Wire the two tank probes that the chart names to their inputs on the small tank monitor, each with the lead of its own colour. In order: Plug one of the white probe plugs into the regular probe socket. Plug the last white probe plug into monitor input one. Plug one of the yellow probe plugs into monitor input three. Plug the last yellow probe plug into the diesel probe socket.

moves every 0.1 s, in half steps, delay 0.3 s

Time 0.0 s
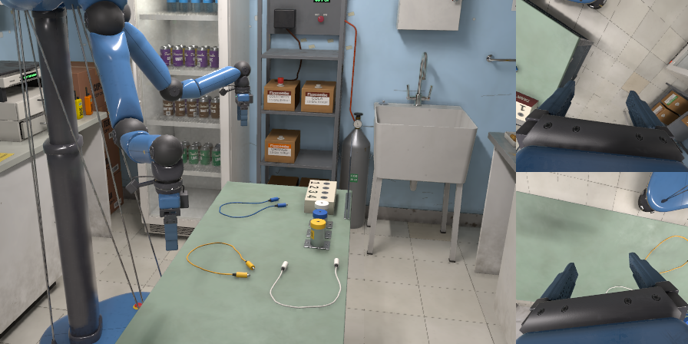C520 R446654547500600500483500598094e408606617 L483648819500600500483500598094e411605787

hold
B502497496
B507488487
B514477474
B521466462
B526457453
B528451447
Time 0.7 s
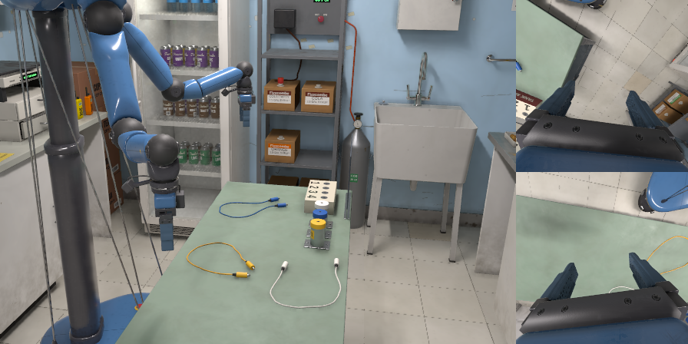C520 R442653541501600499487501599094e408606610 L490648811501600499487501599094e418605780

B529449444
B528451445
B526455449
B522462456
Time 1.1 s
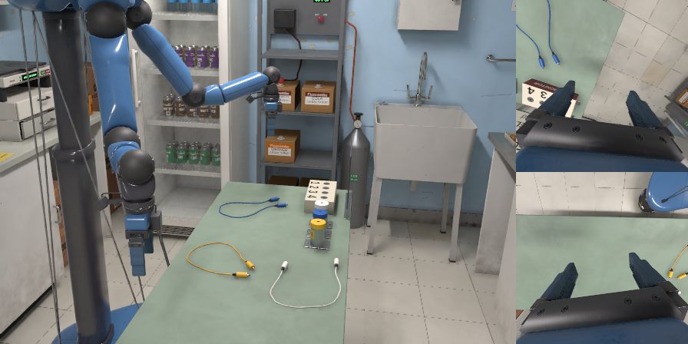C520 R430655508500600500503500600094e406606584 L521649767500600500503500600094e444605750

B517471466
B511481478
B505492490
hold
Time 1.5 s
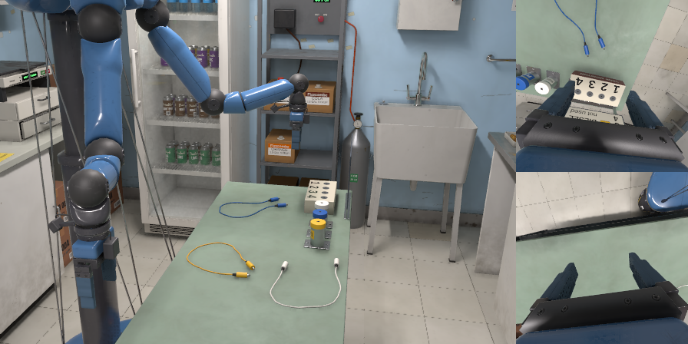C520 R414655483500600500516500599094e401606563 L540648728500600501516499599094e461605722

hold
hold
hold
hold
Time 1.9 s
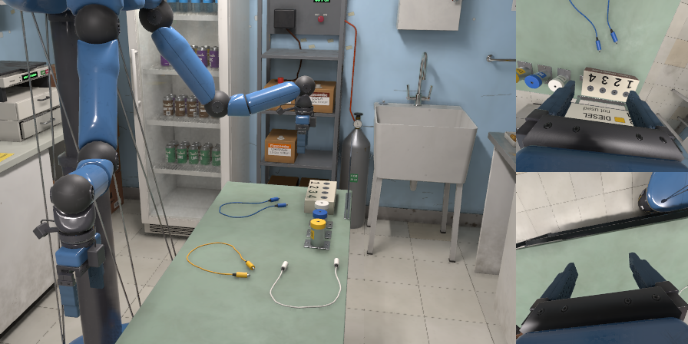C520 R412654482500600500518500598094e400606560 L541648724500600500518500598094e463605718

hold
hold
hold
hold
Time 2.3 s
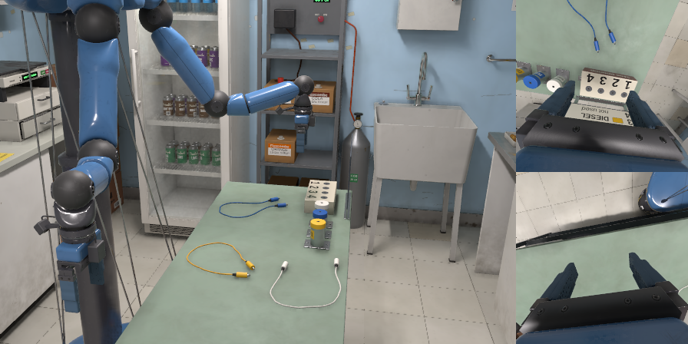C520 R412655481500600500518500598094e401606560 L541648724500600500518500598094e463605719

R510492513500500500460 L502486509499500496500
R526488521499500498460 L506470511500502493500
R548480533493502498460 L513444513496504485500
R569472548488506494500 L520420520495506476500
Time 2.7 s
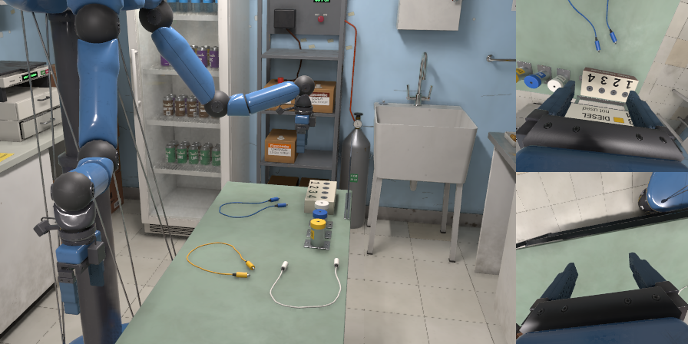C520 R413654483500600500518500598094e401606561 L542647724501600500518500598094e463605719

R585464561481512485500 L525402529493508465500
R594458567476518475500 L528392534490510457500
R598456571481522472460 L528384536486512453500
R596456573491522472465 L528380534484512449500
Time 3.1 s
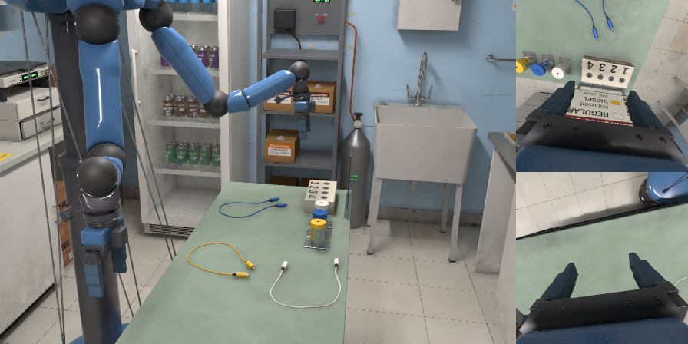C520 R427648492506599490523508597083e404612573 L546630728519598496522500597094e462606722

R598458571499522473500 L528380529484512449500
R599460570507522472500 L529380528485514451500
R600462572511524471500 L529380528483514455500
R600460575515524471500 L528380529484512459500
